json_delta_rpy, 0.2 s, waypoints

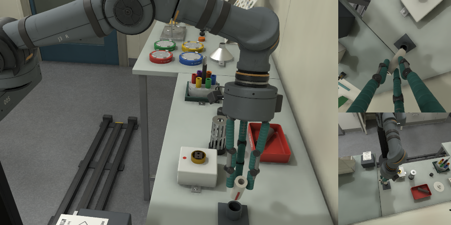R 710 -130 134, -1 -33 -95, 0 95 -33, 29. Base. Camera 619 -633 613, -10 83 -54, 99 12 1

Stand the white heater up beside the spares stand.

{"arm": {"position": {"x": 3.2, "y": -1.6, "z": -7.0}, "rotation": {"roll": -4.0, "pitch": -0.5, "yaw": 0.0}, "grip": 0.14}, "base": {"forward": 0.1, "left": 0.0, "turn_left": 0.0}}
